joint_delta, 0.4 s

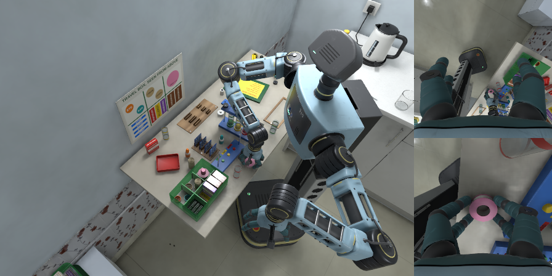R joints 79 15 -114 121 -114 74 -38, 251 -4 19, 0 0 -100, 87 -50 0, 36, tips 19 -27 131, 19 25 130, -19 26 130, -19 -26 130. L joints 115 96 -87 122 -75 115 10, 322 400 319, 0 -1 -100, 94 -34 0, 112, tips 19 66 131, 19 -66 131, -19 -66 131, -19 66 131. Torso joints 820. Base. Camera 548 645 1190, -7 -57 -82, -99 11 1

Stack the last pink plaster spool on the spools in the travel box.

R500500500500500500500491t500504500i500497500m500496500r500503500 B500500500
